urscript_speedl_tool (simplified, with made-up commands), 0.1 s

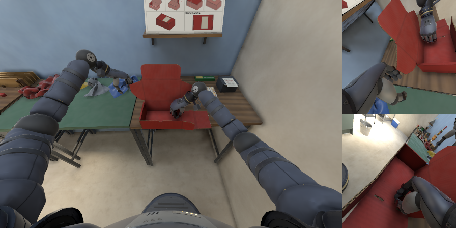R 36 539 454, 1 100 1, -100 1 2, 0, tips 14 40 122, 20 51 123, 5 51 124, -12 49 121, -27 51 109. L -263 403 541, 0 100 -1, -80 0 -60, 38, tips 15 -20 124, 21 -73 126, 4 -73 126, -13 -74 121, -28 -75 109. Base. Head 1 49. Camera 1425, 0 75 66, 100 0 0

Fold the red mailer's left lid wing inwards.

right: speedl(in_tool([0.000, 0.000, 0.000, 0.00, 0.00, 0.00]), a=5)
right: rq_move(255)
right: set_thumb([0.000, 0.000, 0.000])
right: set_index([0.000, 0.000, 0.000])
right: set_middle([0.000, 0.000, 0.000])
right: set_ring([0.000, 0.000, 0.000])
right: set_little([0.000, 0.000, 0.000])
left: speedl(in_tool([0.100, 0.037, -0.020, 0.04, 0.06, -0.29]), a=5)
left: rq_move(155)
left: set_thumb([0.000, 0.000, 0.000])
left: set_index([0.000, 0.000, 0.000])
left: set_middle([0.000, 0.000, 0.000])
left: set_ring([0.000, 0.000, 0.000])
left: set_little([0.000, 0.000, 0.000])
set_base([0.000, 0.000, 0.00])
set_head([0.00, 0.00])
